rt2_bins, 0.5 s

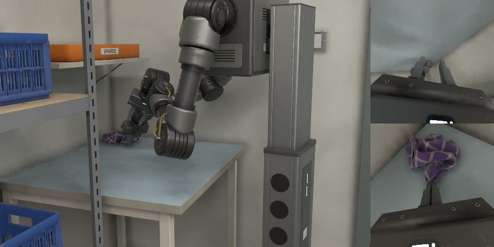R 665 -119 813, 63 -29 -72, -46 -89 -4, 2. L 449 111 960, 63 -20 -75, 70 56 44, 36. Base. Camera -532 1389 1236, 50 -85 -18, -86 -51 -1

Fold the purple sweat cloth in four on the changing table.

0 113 133 159 180 140 91 253 128 128 128 128 128 128 171 128 128 128
